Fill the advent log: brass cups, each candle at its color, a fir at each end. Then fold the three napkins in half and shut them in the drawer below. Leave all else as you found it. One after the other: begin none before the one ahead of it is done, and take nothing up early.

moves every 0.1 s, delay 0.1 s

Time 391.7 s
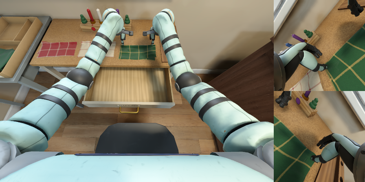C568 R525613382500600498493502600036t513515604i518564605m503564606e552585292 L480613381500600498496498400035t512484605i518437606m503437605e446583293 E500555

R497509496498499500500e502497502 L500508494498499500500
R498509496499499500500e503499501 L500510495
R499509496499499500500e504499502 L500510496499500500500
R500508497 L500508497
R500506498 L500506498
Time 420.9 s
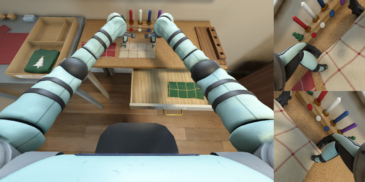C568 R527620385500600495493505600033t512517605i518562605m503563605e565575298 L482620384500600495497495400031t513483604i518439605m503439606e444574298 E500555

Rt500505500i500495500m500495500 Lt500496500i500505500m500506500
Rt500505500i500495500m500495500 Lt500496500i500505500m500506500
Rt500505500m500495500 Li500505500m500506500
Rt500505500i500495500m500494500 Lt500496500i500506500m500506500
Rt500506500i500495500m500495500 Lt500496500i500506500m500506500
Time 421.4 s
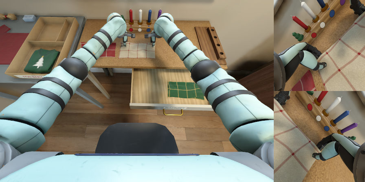C568 R527620385500600495493505600018t513525605i518555605m503556605e565575298 L482620384500600495497495400017t513477604i518446605m503448606e444574298 E500555

Rt500506500i500495500m500494500 Lt500496500i500506500m500506500
Rt500506500i500495500m500494500 Lt500496500i500506499m500506499
Rt500506500i500495500m500494500 Lt500496500i500506500m500506499
Rt500507500i500495500m500494500 Lt500496500i500505500m500506500
Rt500507500i500495500m500494500 Lt500496500i500505500m500505500
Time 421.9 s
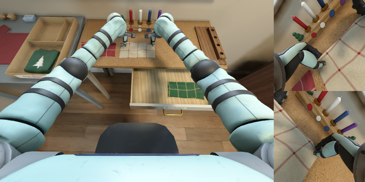C568 R527620385500600494493506600003t513532605i518548605m503547606e565575298 L482620384500600495497495400003t513472604i518455606m503457605e444574298 E500555

Rt500508499i500494500m500494499 Lt500496500i500506498m500505500
Ri500493499m501493499 Lt500495500
Ri500492498m501493498 Lt500494499
Rt500510497i499495498m501496498
Rt501515495i499492497m500495497 Lt500490497i499506498m501505497
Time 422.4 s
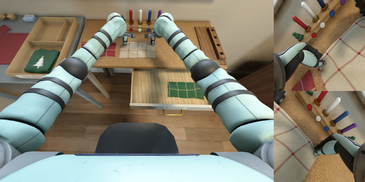C568 R527620385500600495493505600000t513533606i519544606m503544607e565575298 L482620384500600495497495400000t513471605i519458605m503460607e444574298 E500555

Rt501519494i498491496m500494496 Lt501487496i498508498m501506497
Ri499492497
hold
Rm501496498 Li499508497
Lt501486495
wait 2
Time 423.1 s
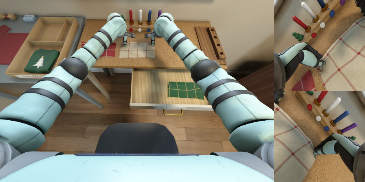C568 R527620385500600495493505600000t513534606i518543606m503542605e565575298 L482620384500600495497495400000t513471605i517459605m504460607e444574298 E500555

R500497498501500500500 L499496498
R500495498 L499494498501500500500
R500492498501500500500 L500492497
R500489497 L500490497501500500500
R500487497502500500500 L500487497502501500500
R500485498502501500500 L499485497502501500500
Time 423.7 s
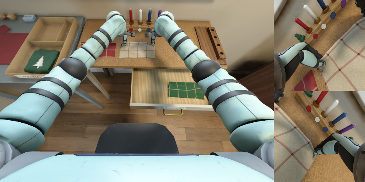C568 R527618384500600496493504600000t513534606i518543606m503542605e566575298 L482617384500600496496496400000t513471605i517460605m504460606e443574298 E500555

R500482497502501500500 L499483497502500500500
R500481496 L500482496502500500500
R500481495501500500500 L500481495
R499481495501501500500 L500481495501501500500
R500481494501501500500 L500481494
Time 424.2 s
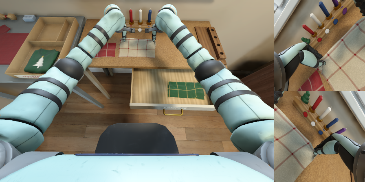C568 R527609383500600499494501600000t513534606i518543606m503542605e569575298 L481609383500600499496499400000t513471605i517460605m504460606e439574298 E500555

R500481493 L500482492
R500482492 L500482492
R500482492 L500482492
R500482492 L500482492
R500482492 L499482492
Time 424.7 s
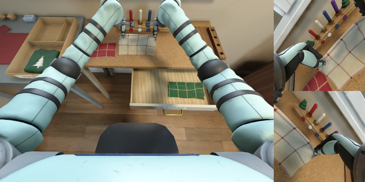C568 R527600380500600500495500600000t513534606i518543606m503542605e571574298 L482600380500600500495500400000t513471605i517460605m504460606e437573298 E500555

R499483491 L499483491e496495502
R500484490e505495501 L500484490
R500485488 L500485488
R500486487 L500486487
R500488485 L500488486
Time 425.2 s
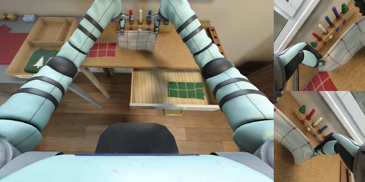C568 R527591375500600500495500600000t513534606i518543606m503542605e574573298 L481591375500600500495500400000t513471605i517460605m504460606e434572298 E500555

R500489484 L500490484
R500491484 L500491483
R499492483 L500492483
R499493482 L500493483
R500494482 L500494482
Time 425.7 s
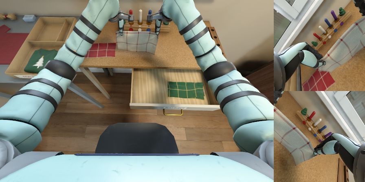C568 R527586367500600500495500600000t513534606i518543606m503542605e576575297 L482586367500600500495500400000t513471605i517460605m504460606e432575297 E500555

R500496482 L499495482
R500496482 L499497482
R500497482 L500498482
R500498483 L500497484
R500498485 L500498485
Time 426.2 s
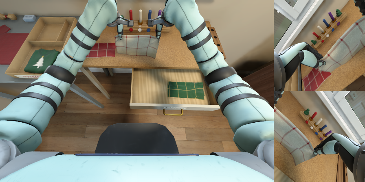C568 R527585358500600500495500600000t513534606i518543606m503542605e579578294 L481585358500600500495500400000t513471605i517460605m504460606e430579294 E500555

R500498487 L500498487
R500498490 L500498490
R499498492 L500498492
R499498494 L500498494
R500498496 L500499496
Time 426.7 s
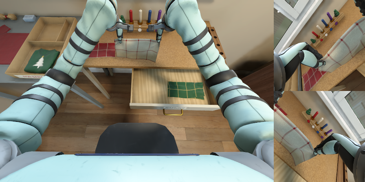C568 R527585352500600500495500600000t513534606i518543606m503542605e581580293 L482585352500600500495500400000t513471605i517460605m504460606e429581293 E500555

hold
hold
hold
hold
hold
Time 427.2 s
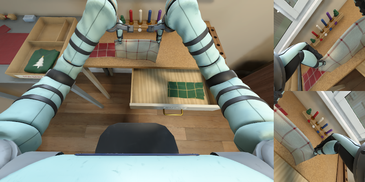C568 R527585351500600500495500600000t513534606i518543606m503542605e581580293 L482585351500600500495500400000t513471605i517460605m504460606e428581293 E500555

L500498499
hold
hold
hold
hold
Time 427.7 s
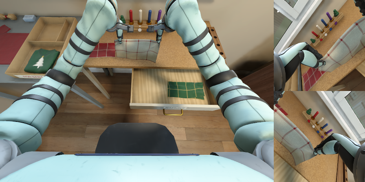C568 R527585351500600500495500600000t513534606i518543606m503542605e581580293 L482585351500600500495500400000t513471605i517460605m504460606e428581293 E500555

B498498500
B492490500
B483479500
B474468500
B468461500
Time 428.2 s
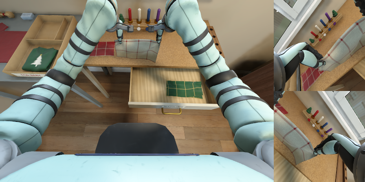C568 R528585350501600499495501600000t513534606i518543606m503542605e583580291 L482585350500600499495499400000t513471605i517460605m504460606e431581291 E500555

B467459500
B469462500
B474468500
B482478500
hold
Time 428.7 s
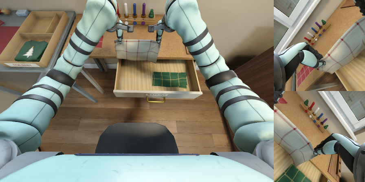C568 R527585352500600500495500600000t513534606i518543606m503542605e580580294 L481584352499600500495500400000t513471605i517460605m504460606e427581294 E500555

hold
hold
hold
hold
hold
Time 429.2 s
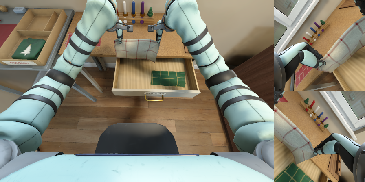C568 R528585351500600500495500600000t513534606i518543606m503542605e582580292 L482585351500600499495499400000t513471605i517460605m504460606e429581292 E500555

hold
hold
hold
hold
hold
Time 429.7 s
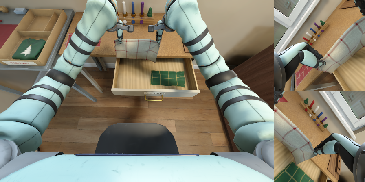C568 R528585351500600500495500600000t513534606i518543606m503542605e581580293 L482585351500600500495500400000t513471605i517460605m504460606e429581293 E500555

hold
hold
hold
R500500497 L500500497
R500501494 L500501494
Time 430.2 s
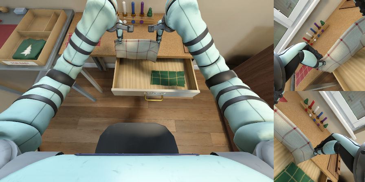C568 R527585351500600500495500600000t513534606i518543606m503542605e581580293 L482585351500600500495500400000t513471605i517460605m504460606e429581293 E500555

R500501491 L500501491
R500502489 L499502489
R499504487 L499504487
R499505486 L500505485
R500507484 L500506483
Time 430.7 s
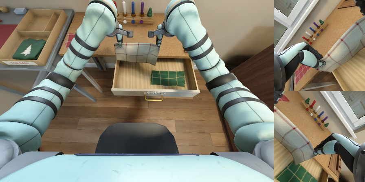C568 R527587347500600500495500600000t513534606i518543606m503542605e583583291 L481587347500600500495500400000t513471605i517460605m504460606e427584291 E500555

R500507482 L500507482
R499507482 L499506481
R499506483 L499506481
R499507482 L500506482
R499507482 L500507482
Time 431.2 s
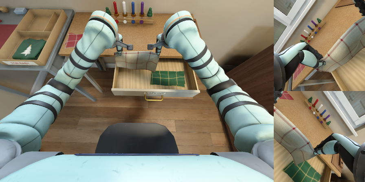C568 R527591338500600500495500600000t513534606i518543606m503542605e585587287 L481591337500600500495500400000t513471605i517460605m504460606e425589287 E500555

R499507483 L499507482
R500508483 L499508483
R500510484 L500509484
R500511486 L500510485
R500512487 L500512486
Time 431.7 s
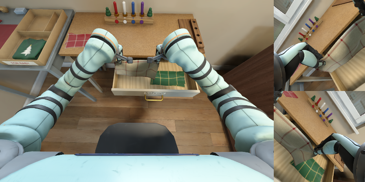C568 R527597329500600500495500600000t513534606i518543606m503542605e588591282 L481597328500600500495500400000t513471605i517460605m504460606e422594282 E500555

R499513487e501512488 L500513487
R499512487 L500513487
R500513488 L499514487
R500514489 L500514490
R500515491 L500515492
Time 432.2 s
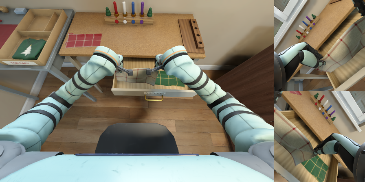C568 R527605322500600500495500600000t513534606i518543606m503542605e589597276 L481605321500600500495500400000t513471605i517460605m504460606e420599275 E500555

R500516494 L500516495
R500516496 L500517497
R500516498 L500517498
R500516500 L500517498
R500514505499499500500 L500516501
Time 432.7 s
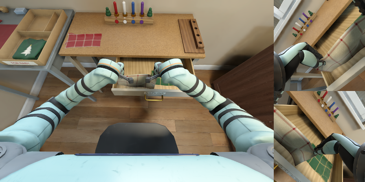C568 R527615320500600500495500600000t513534606i518543606m503542605e592600270 L481615319500600500495500400000t513471605i517460605m504460606e417601271 E500555

R500513508 L500515504
R500512510499500500500 L500514508499500499500
R500512512 L499513511498500500500
R500512513499500500500 L500512512
R500512512499500500500 L500511512499500500500
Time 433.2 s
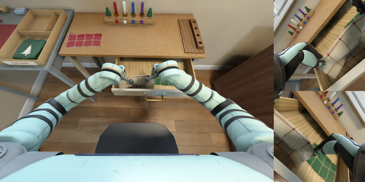C568 R527623325500600498494502600000t513534606i518543606m503542605e593600270 L481624323500600498495498400000t513471605i517460605m504460606e415601270 E500555

R500511512499500500500 L500511513
R500511512 L500511513499500500500
R500511513 L500511513
R500510513499500500500 L500512513499500500500
R500510513 L500511513
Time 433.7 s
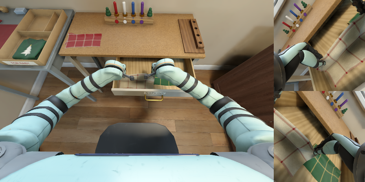C568 R527631332501600496494504600000t513534606i518543606m503542605e591599272 L481631330499600496495496400000t513471605i517460605m504460606e416600272 E500555

R500511513 L500511513
R500511513500500501500 L500511514499500499500
R500510513 L500510514
R500509514499500500500 L500509514499500500500
R500508514 L500509514
